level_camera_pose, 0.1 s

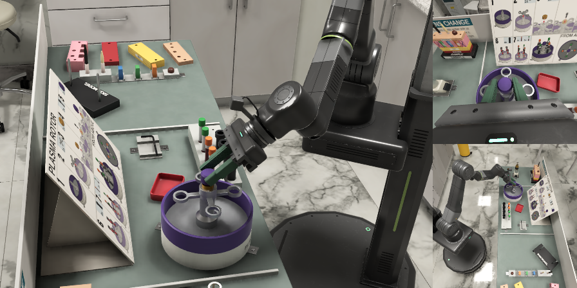R 13 747 993, -73 66 -19, -25 -1 97, 32. Base. Camera 932, 2 56 83, 100 -4 0
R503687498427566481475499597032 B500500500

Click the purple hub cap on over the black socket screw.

R503690499428567482475499597020
